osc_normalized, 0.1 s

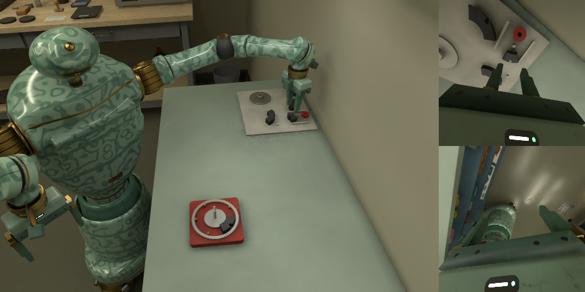R 433 -269 131, 0 0 -100, 0 -100 0, 110. L 520 588 85, 1 -1 -100, 92 -39 1, 37. Base. Camera 992 -273 748, -53 52 -67, 73 68 -4

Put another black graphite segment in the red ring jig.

[0.000, 0.000, 0.000, 0.000, 0.000, 0.000, -1.00, 0.002, 0.004, -0.007, 0.000, 0.000, 0.000, 0.32, 0.000, 0.000, 0.000]
